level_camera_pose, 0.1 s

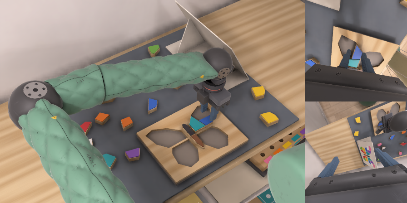R 352 662 1016, 0 100 0, -89 0 -47, 110. L 171 1029 867, 0 100 0, 59 0 -81, 32. Camera 1092, 0 75 66, 100 0 0
R588665504500600500411500453110 L543757467500600500559500419032

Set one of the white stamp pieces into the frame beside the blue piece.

L536755476499600500578501437048
